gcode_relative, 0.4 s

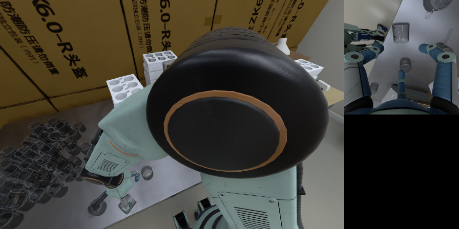R 231 301 920, 0 0 -100, 100 2 0, 85, tips 0 -51 146, 43 25 147, -44 25 147. Base. Head -22 47. Camera 41 179 1506, 64 -26 -73, -38 -93 0

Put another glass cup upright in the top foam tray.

G91 G1 X0.0 Y0.0 Z0.0 A0.0 B0.0 C0.0 S85.6
M100 (base) 2.7 0.4 0.0
